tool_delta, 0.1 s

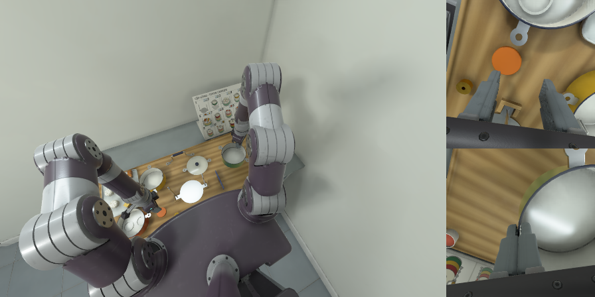R 89 713 471, 1 100 1, -48 1 -88, 4. L -338 799 167, 1 100 1, -62 0 78, 52. Base. Camera 884, 0 85 53, 100 0 0

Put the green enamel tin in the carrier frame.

R465537464499500483496 L530554491500501485500 B500500500
